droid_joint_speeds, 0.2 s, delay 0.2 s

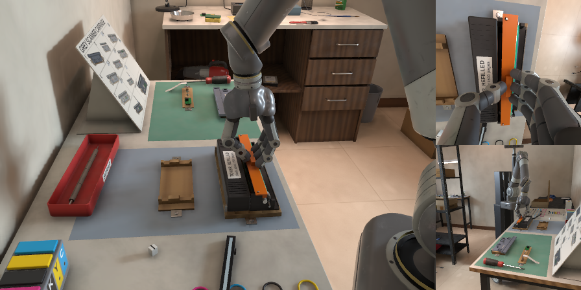R joints 7 21 -31 116 -9 57 97, 424 -274 82, -10 -6 -99, -88 -46 12, 5, tips 0 -15 174, 30 12 179, 0 13 178, -30 12 179. Torso joints 682. Camera 219 455 547, 32 -80 -51, -92 -38 2

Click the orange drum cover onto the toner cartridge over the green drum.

[0.02, 0.06, 0.02, 0.00, 0.05, -0.06, -0.01, 1.00, 0.000, 0.007, -0.007, 0.000, 0.005, 0.005, 0.000, 0.005, 0.005, 0.000, 0.000, 0.000, -0.002]
